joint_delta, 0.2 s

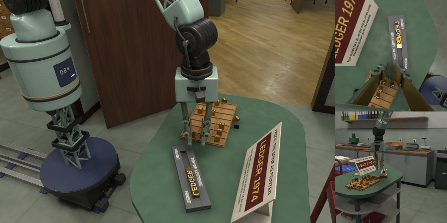R joints 16 57 89 0 33 -121, 871 -235 90, 1 0 -100, -96 -27 -1, 30. Torso joints 249. Camera 1049 -858 647, -33 75 -57, 93 37 -6

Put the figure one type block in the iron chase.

R459492516501498650500
